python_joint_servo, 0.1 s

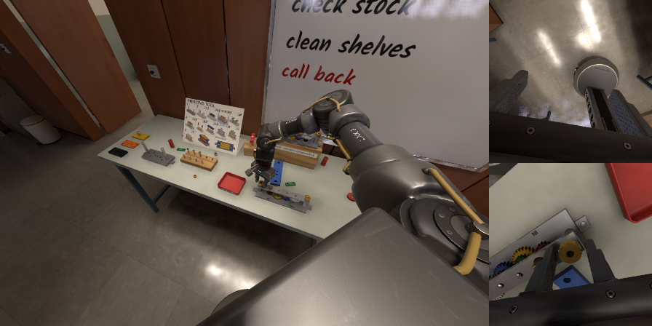R joints 88 38 -125 88 -53 -1 -151, 528 -350 83, 1 0 -100, 93 36 1, 40. L joints -27 139 29 104 -70 39 135, 467 429 474, 0 0 -100, 0 -100 0, 110. Torso joints 899. Base. Head -28 46. Camera 121 -38 746, 61 -33 -72, -47 -88 0
right.servo_j([1.536, 0.668, -2.179, 1.532, -0.934, -0.011, -2.639])
right.gripper.move(0.040)
left.servo_j([-0.466, 2.421, 0.511, 1.821, -1.222, 0.675, 2.364])
left.gripper.move(0.110)
torso.move(0.899)
base.move(0.000, 0.000, 0.000)
head.move(-0.487, 0.801)

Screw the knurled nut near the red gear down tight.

right.gripper.move(0.021)
